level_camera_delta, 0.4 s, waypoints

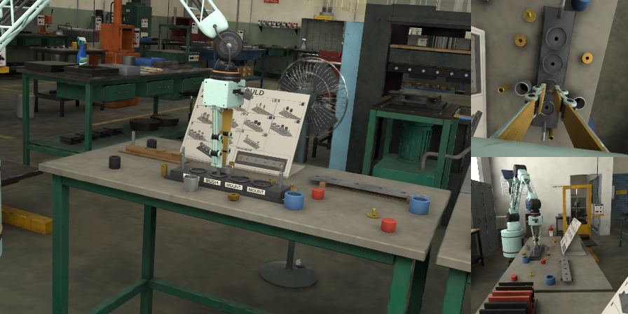R -18 397 1644, 0 100 0, -44 0 -90, 23. Base. Camera 481, 2 23 97, 100 -8 0

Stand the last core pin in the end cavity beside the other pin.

R500479500
